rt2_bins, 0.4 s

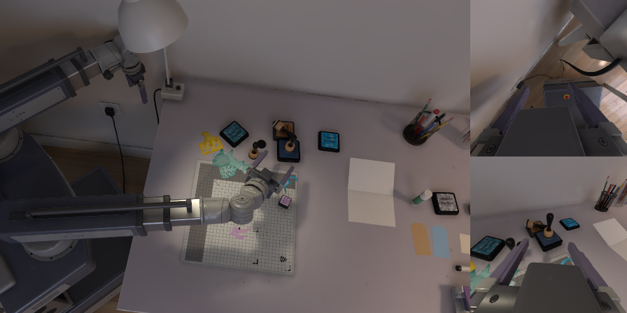R 669 -384 838, 87 28 -41, 30 -95 -1, 80. L 509 169 699, 0 0 -100, 0 -100 0, 80. Camera 214 -630 1850, 32 30 -90, 78 -63 7

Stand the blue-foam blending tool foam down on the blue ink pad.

1 128 128 128 128 128 128 0 128 128 128 128 128 128 0
